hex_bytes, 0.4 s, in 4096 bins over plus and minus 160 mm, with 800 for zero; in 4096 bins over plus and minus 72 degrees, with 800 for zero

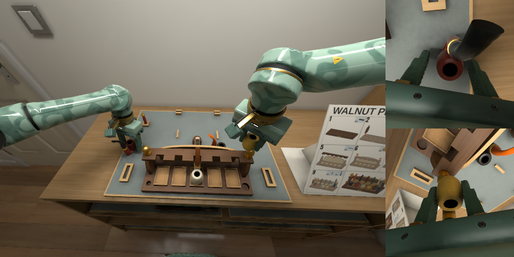R 163 319 244, 12 98 13, -73 -1 69, 37. L -250 470 342, -6 98 -16, -94 0 34, 64. Base. Camera 506, 0 73 68, 100 0 0

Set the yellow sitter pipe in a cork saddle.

93884D7C57B07FE631C018008008008008008006BB800800800
